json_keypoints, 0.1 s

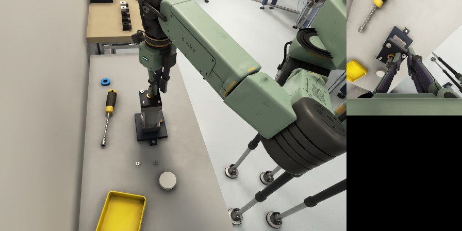R 636 78 164, 0 -1 -100, -57 -82 1, 15. Base. Camera 575 513 584, 1 -63 -78, -99 -11 8
{"arm": {"points": [636.1, 79.1, 284.1, 646.1, 92.6, 164.0, 626.1, 63.7, 164.2]}, "base": [0.0, 0.0, 0.000]}

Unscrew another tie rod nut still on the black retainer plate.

{"arm": {"points": [636.4, 79.2, 284.1, 652.6, 86.6, 164.2, 621.2, 71.0, 164.1]}, "base": [0.0, 0.1, 0.000]}
